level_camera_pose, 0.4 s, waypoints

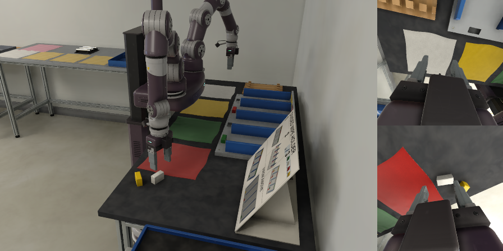R -102 645 1011, 0 100 0, -63 0 -78, 65. L 267 532 1962, 0 100 0, -26 1 -96, 58. Base. Camera 1567, 0 44 90, 100 0 0
R474661503500600500437500422065 L567633740500600500474501404058 B500500500

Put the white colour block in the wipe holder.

R471667500500600500435500424065 L567633740500600501474501404058
